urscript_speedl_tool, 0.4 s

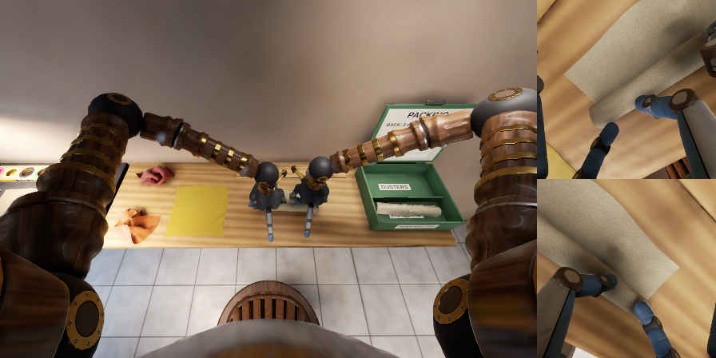R 169 820 423, 0 100 9, 99 1 -11, 41, tips 0 -31 179, 146 0 158, 0 30 179, -146 0 157. L -7 820 404, 0 100 10, 99 -1 11, 39, tips 0 29 179, 143 0 160, 0 -30 178, -145 0 159. Base. Head 0 56. Camera 871, 0 83 56, 100 0 0

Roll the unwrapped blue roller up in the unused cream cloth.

speedl(in_tool([-0.013, 0.002, -0.031, 0.00, 0.00, 0.00]), a=5) # right
rq_move(199) # right
set_thumb([0.000, 0.007, -0.001]) # right
set_index([0.000, 0.000, 0.000]) # right
set_middle([0.000, 0.000, 0.000]) # right
set_ring([0.000, 0.000, 0.000]) # right
speedl(in_tool([0.000, 0.000, 0.000, 0.00, 0.00, 0.00]), a=5) # left
rq_move(202) # left
set_thumb([0.000, 0.000, 0.000]) # left
set_index([0.000, 0.000, 0.000]) # left
set_middle([0.000, 0.000, 0.000]) # left
set_ring([0.000, 0.000, 0.000]) # left
set_base([0.000, 0.000, 0.000])
set_head([0.00, 0.00])
